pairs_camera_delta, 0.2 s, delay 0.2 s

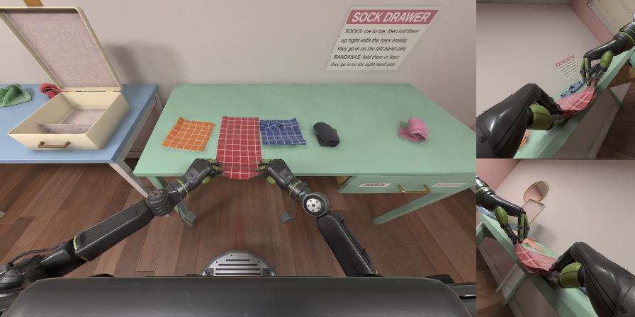R 81 47 609, -49 -3 87, -42 -87 -26, 0, tips 16 39 126, 21 52 126, 3 51 126, -11 43 120, -28 49 109. L -73 47 606, 51 -1 86, -45 85 27, 0, tips 16 -38 126, 23 -52 126, 4 -52 126, -13 -47 122, -28 -49 109. Base. Head 0 52. Camera 720, 0 -62 -79

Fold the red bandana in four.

R: position x=+1 y=-4 z=-1 rotation rx=-0.5 ry=-0.7 rz=-0.1 grip=+1 thumb thumb_x=+4 thumb_y=+39 thumb_z=-20 index index_x=-2 index_y=-21 index_z=-10 middle middle_x=+2 middle_y=-11 middle_z=-5 ring ring_x=+0 ring_y=+0 ring_z=-1 little little_x=+0 little_y=+0 little_z=+0 | L: position x=+0 y=-5 z=-2 rotation rx=-0.9 ry=+1.7 rz=+0.6 thumb thumb_x=+4 thumb_y=-40 thumb_z=-20 index index_x=-4 index_y=+21 index_z=-10 middle middle_x=+1 middle_y=+11 middle_z=-6 ring ring_x=+0 ring_y=+0 ring_z=+0 little little_x=+0 little_y=-1 little_z=+0
